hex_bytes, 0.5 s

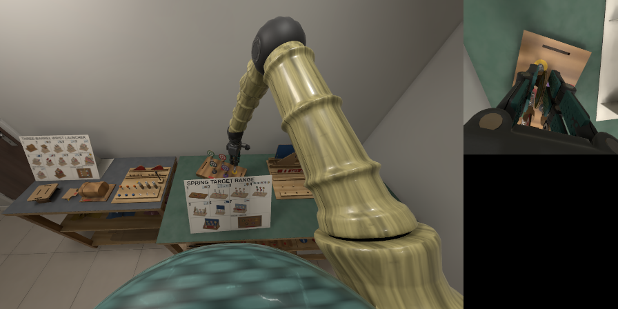R 20 723 654, 0 100 0, -38 0 -92, 20. Base. Camera 1666, 0 71 70, 100 0 0

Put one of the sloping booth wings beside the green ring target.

8077FC5E4800800800D24800800800
